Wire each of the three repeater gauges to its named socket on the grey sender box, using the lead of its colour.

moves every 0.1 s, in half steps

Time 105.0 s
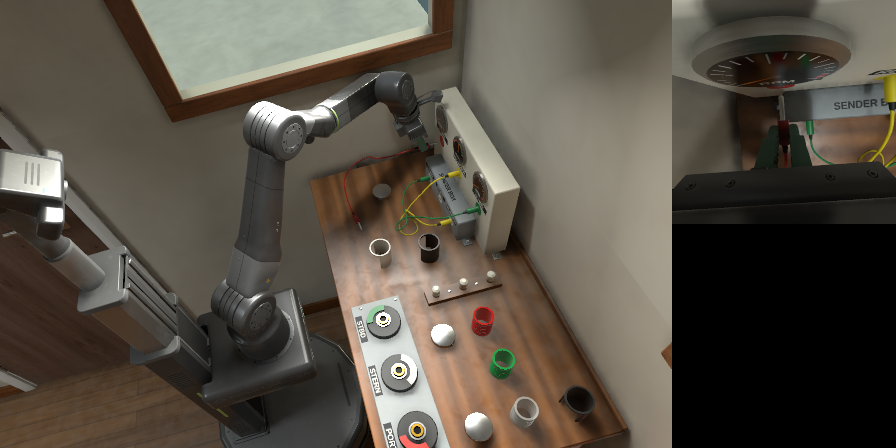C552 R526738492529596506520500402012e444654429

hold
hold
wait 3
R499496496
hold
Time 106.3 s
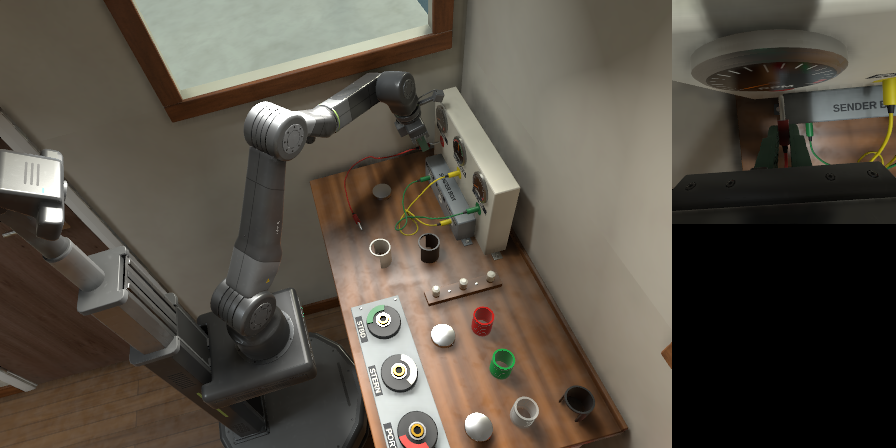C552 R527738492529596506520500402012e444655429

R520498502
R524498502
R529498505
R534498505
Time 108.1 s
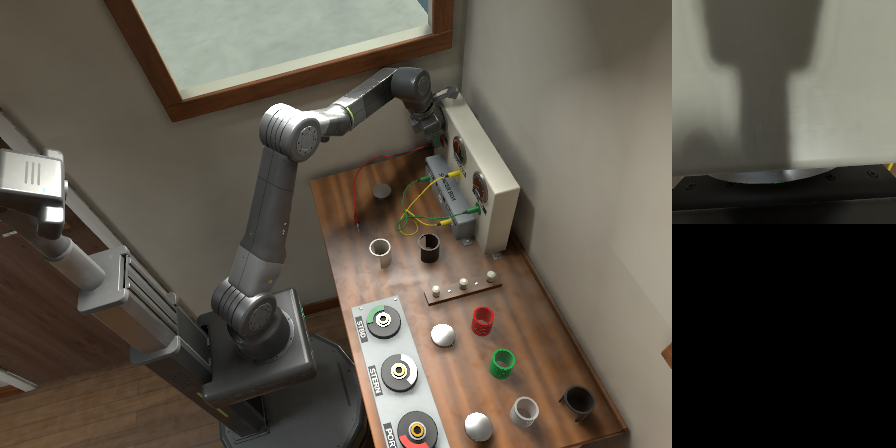C552 R536738493528596506521500402012e450659432

hold
hold
hold
R497498499
hold
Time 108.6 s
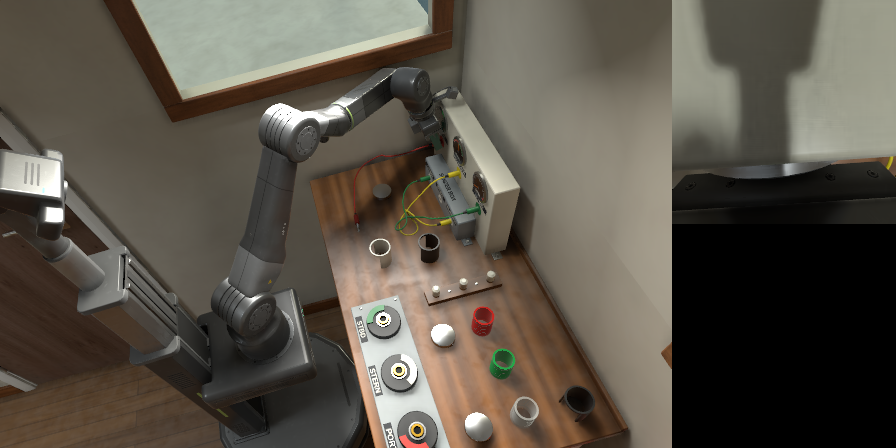C552 R536738493528596506521500402027e450659432

hold
hold
R492486496
R483474493500502500500
R469454490501506502500
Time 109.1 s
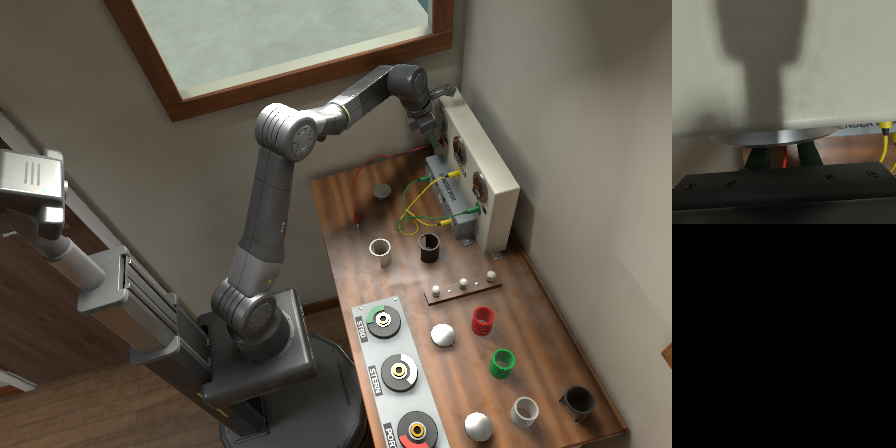C552 R533735493528596506519500402027e449658431

R459440487499514504500
R452440477497536510500
R442454467494556513500
R427478456491568512500
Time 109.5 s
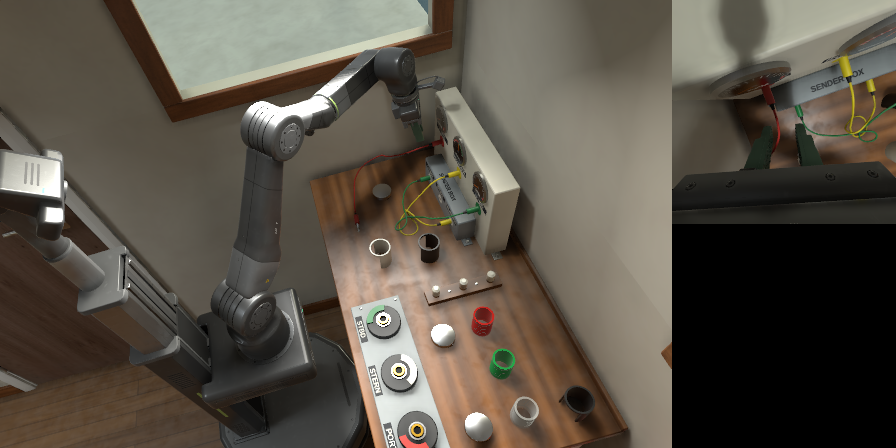C552 R522724488522598495488498401027e443653428

R413502446488574508500
R407516440484574503500
R404522438481574500500
R402524437481572494500
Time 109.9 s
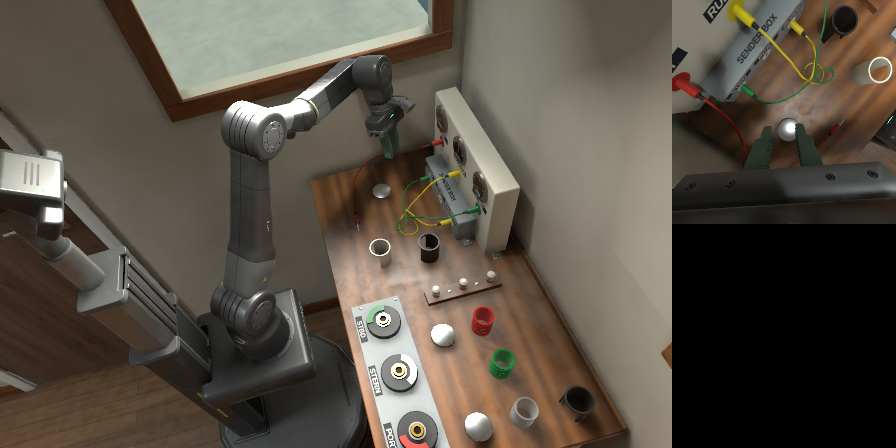C552 R502727475512596475438487423027e435649425

R402524437479572488500
R402524437477570483500
R407528441476566479500
R423540449477556478500
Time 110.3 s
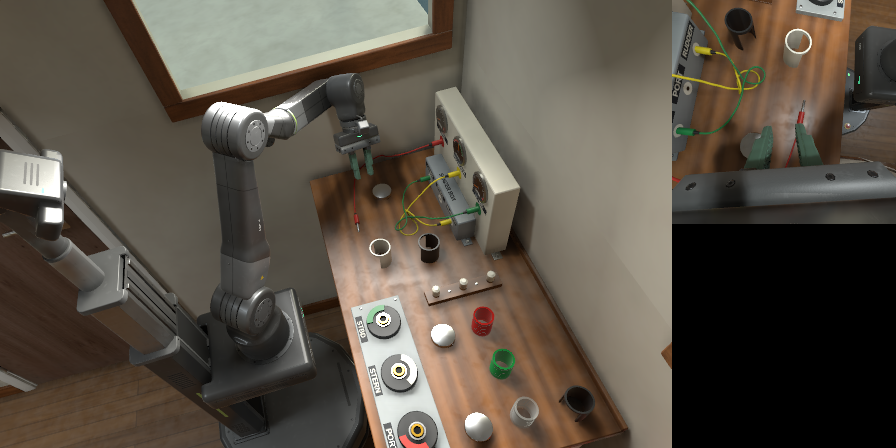C552 R481733463507589454407489465027e427645422

R441556459481546481500
R463572473486534484500
R479578484489524487500
R488564489493516492500
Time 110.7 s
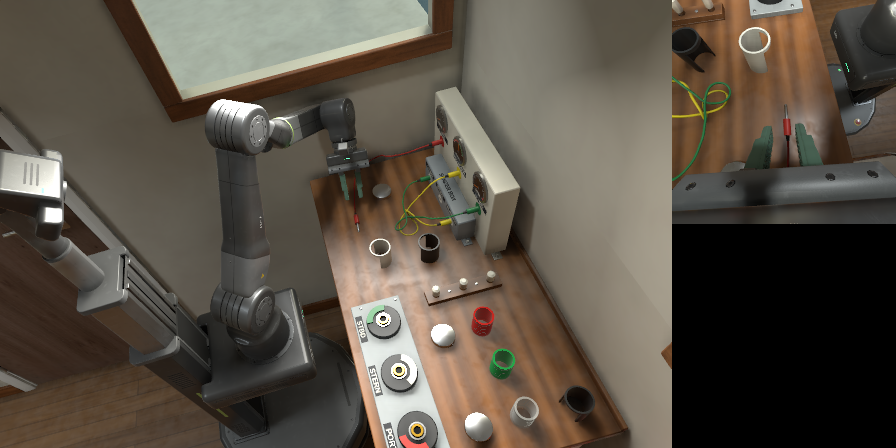C552 R474749458505582444401498489027e427648428

R494542494496508495500
R496518495499504496500
hold
R499500498
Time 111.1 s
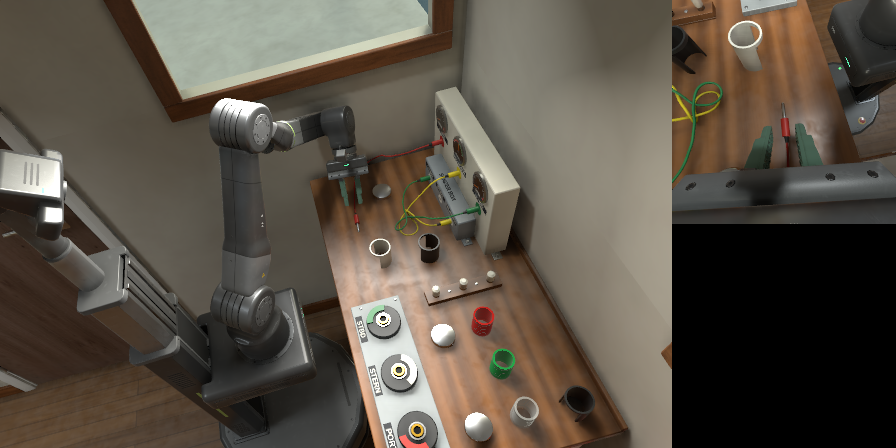C552 R473753457505582442400500492027e427650431

hold
hold
R499498498
R499502496
R500512494
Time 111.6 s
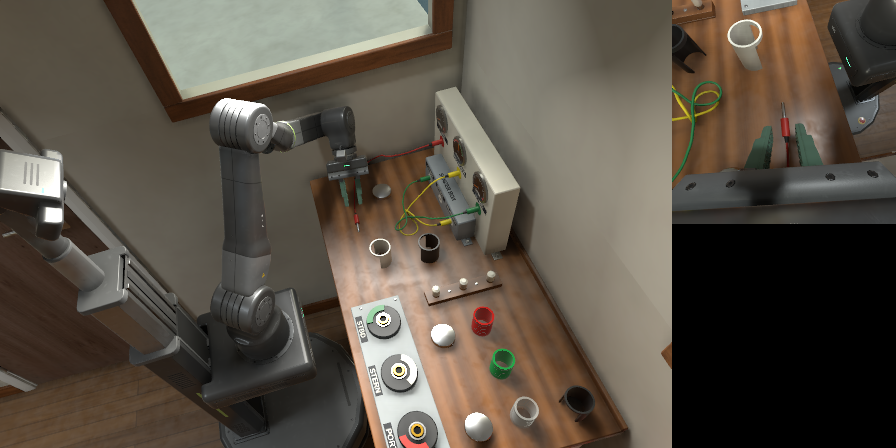C552 R473754457505582443400500492027e427650431

R500528489501498502500
R499542485503496501500
R498546484502496499500
R500540487
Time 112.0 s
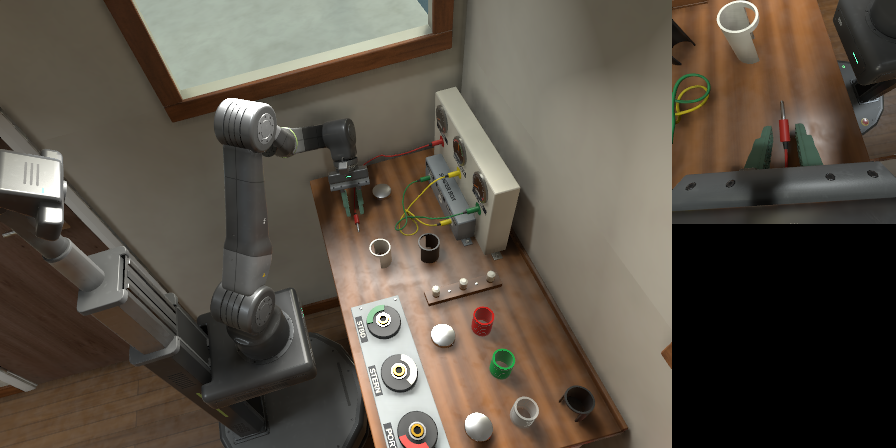C552 R473762455506582443401500489027e429652434

R501530491
R500518494
R499508496
hold
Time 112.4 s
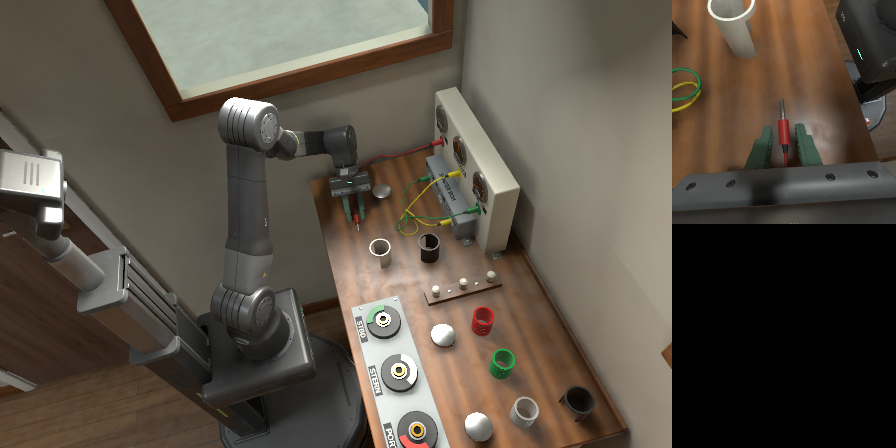C552 R473766454506582443401500489027e430653436

hold
R499498498500500500473
hold
hold
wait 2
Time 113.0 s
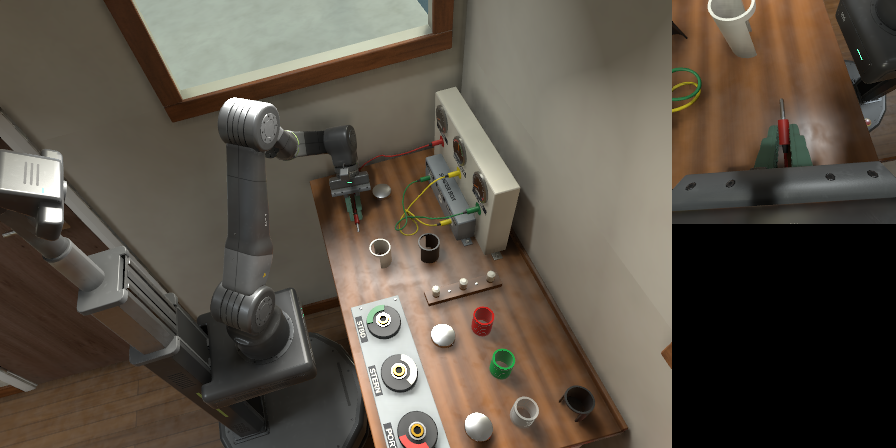C552 R473766454506582443401500489013e430653436

hold
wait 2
R500490500500496500500
R501476502500492500500
R506452504499478504500
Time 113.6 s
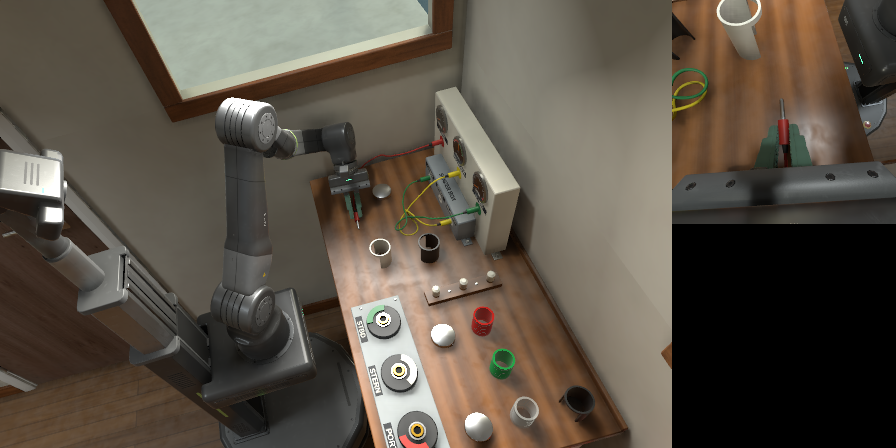C552 R474763455508582443401499484013e429652434

R513432506498464507500
R519416506497448510500
R527412505494438513500
R538430506492432513500
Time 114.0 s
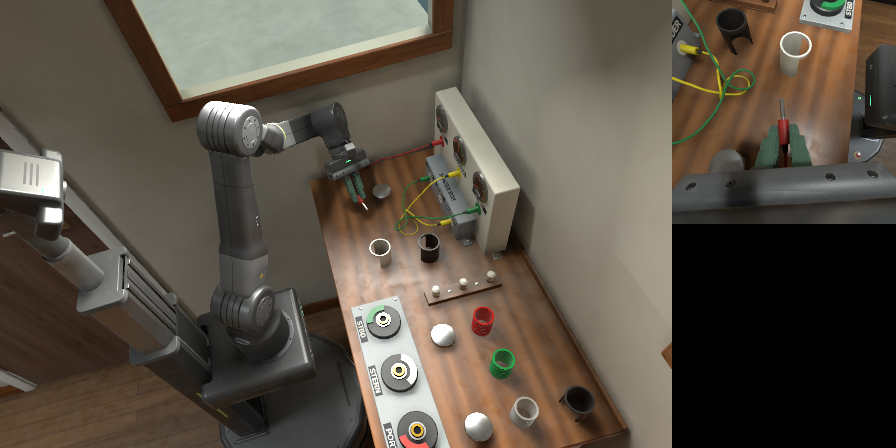C552 R479745456524582448416490446013e424646425

R547454507491432512500
R554474509488432508500
R558486509488430508500
R560492508487430507500
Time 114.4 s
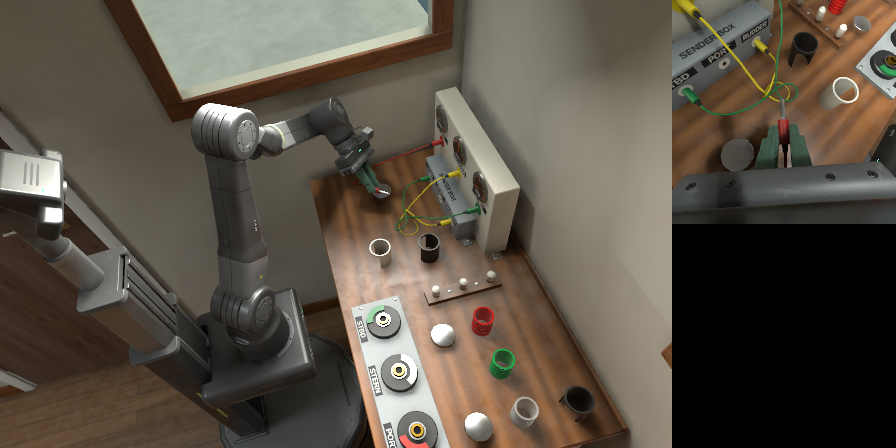C552 R491740459543580458455479413013e423643420

R560492507489432504500
R558496507488434502500
R558504507488438502500
R557524505490448501500
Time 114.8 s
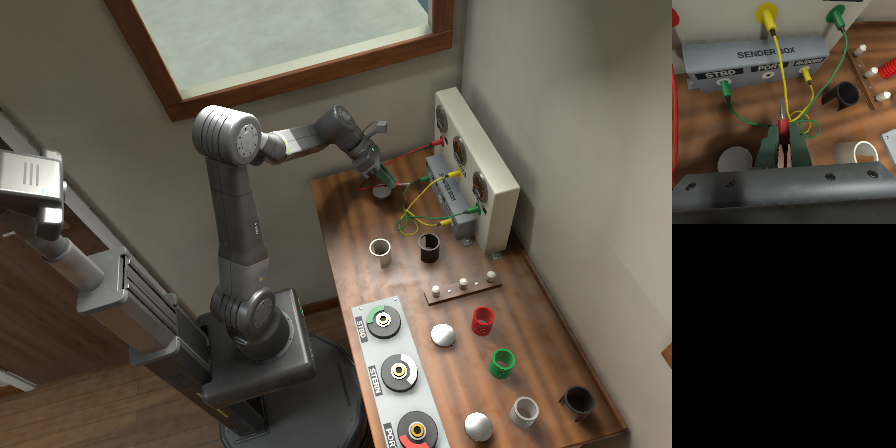C552 R504740460557578475500469405013e425642416

R554544504494462500500
R551560499496474499500
R547564494497482499500
R535556485499490498500
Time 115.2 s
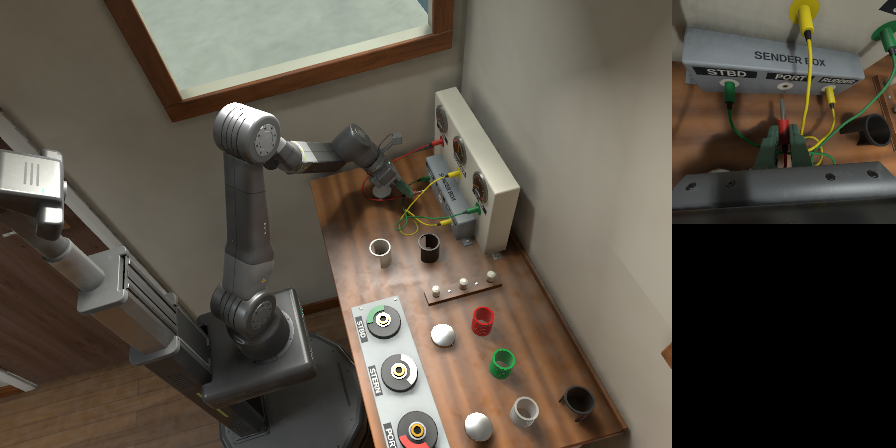C552 R515753460561577483518466408013e433646420

R524544479500494500500
R514528478
R507514483
R503504490
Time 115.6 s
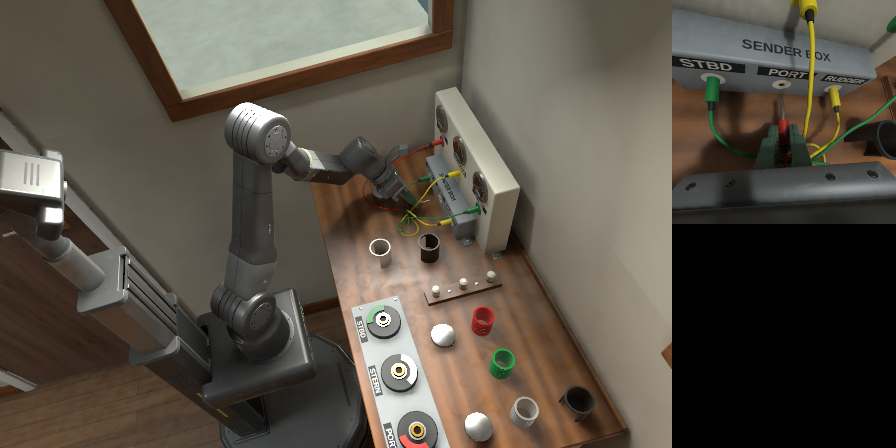C552 R518759457561578484519466408013e438648422

hold
hold
hold
R508498499
R520498502
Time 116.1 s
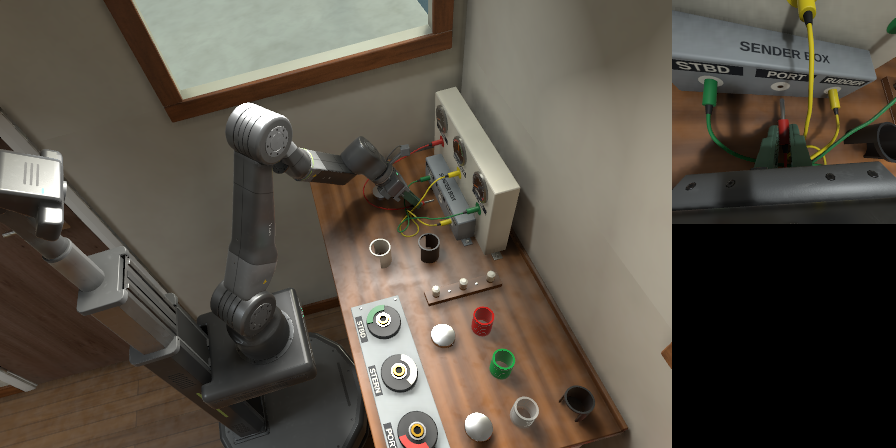C552 R520759457561578484519466408013e438648422

R525498504
R525498504
R525498504
R525498504
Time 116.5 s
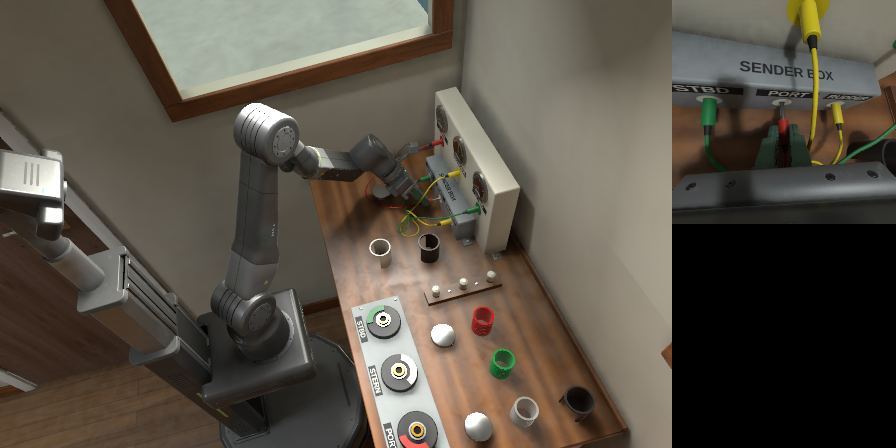C552 R525759458561578484519466408013e441650423

R527498503
R529498505
R534500505501500497500
R538500506
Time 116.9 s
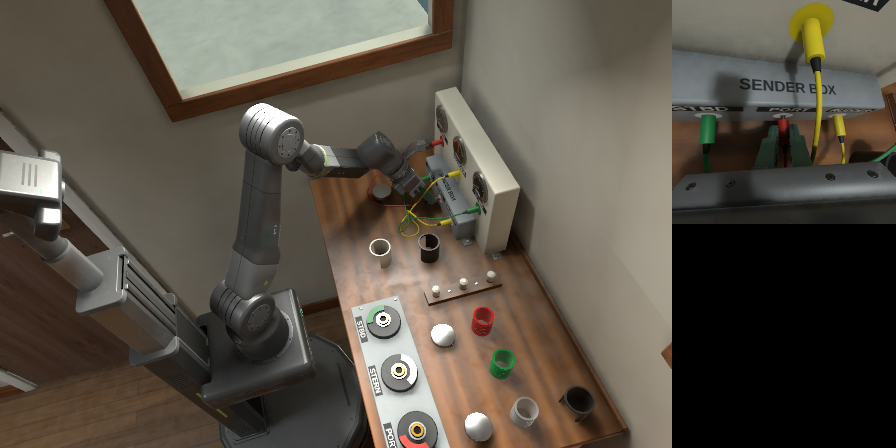C552 R530759459561578484519466408013e444652424

R534500505
hold
hold
R506498500
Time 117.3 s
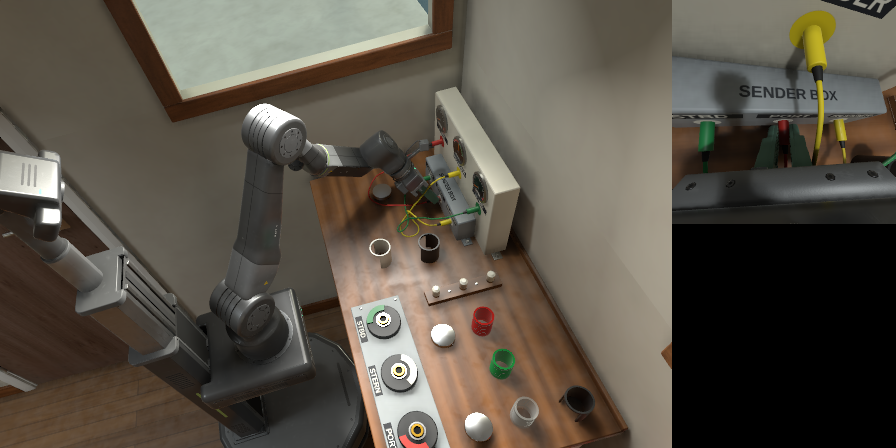C552 R531759459560578483519466408013e445653425

R497498497
R494498496
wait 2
R497498497500500500514
hold
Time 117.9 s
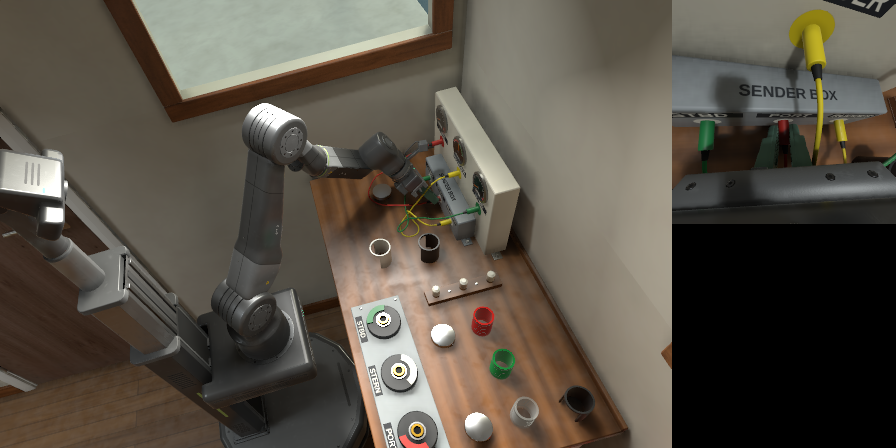C552 R531759459561578484519466408013e445652424

hold
hold
hold
hold
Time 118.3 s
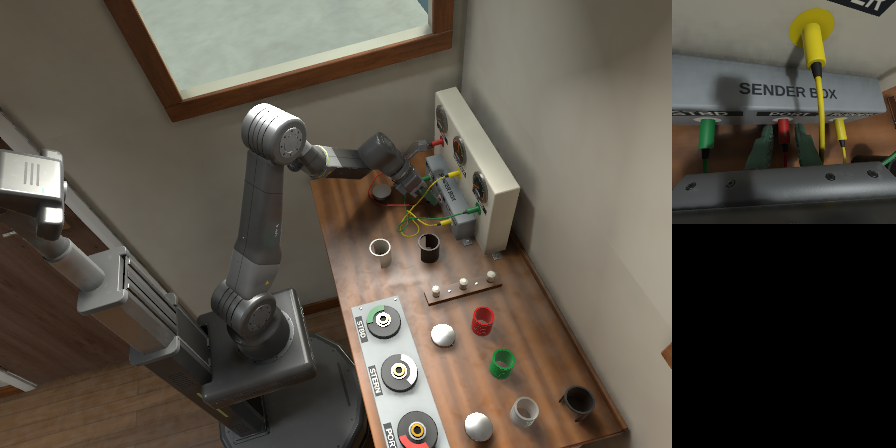C552 R530759459561577484519466408027e444652424

R495496498
R491488499
R482474502
R472460506502500499500
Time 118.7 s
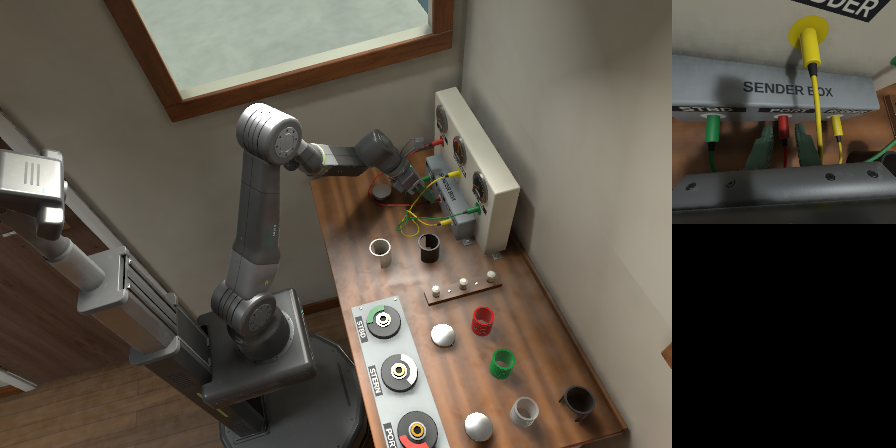C552 R528757459561578484519466408027e442650423

R460442508506500498500
R455428510509500497500
R448422508514500497533
R444422505516498497500
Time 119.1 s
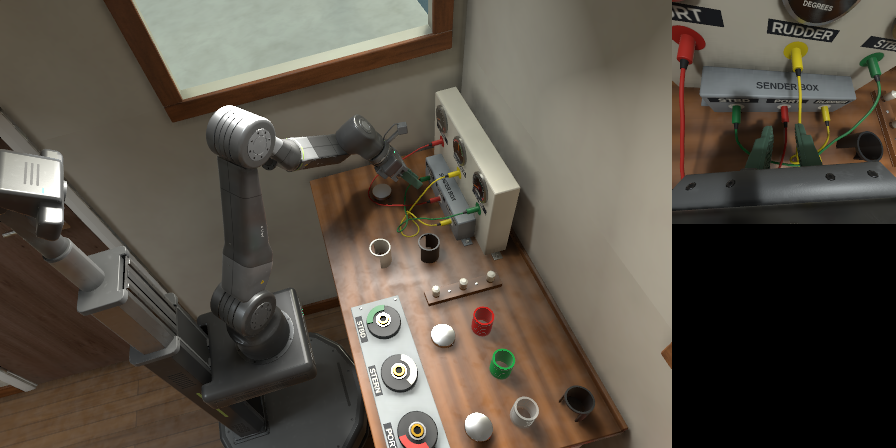C552 R517740462563577491519474405027e431643415

R438422499516498497500
R436424493518498496500
R435430491518498496500
R440434492518498496500
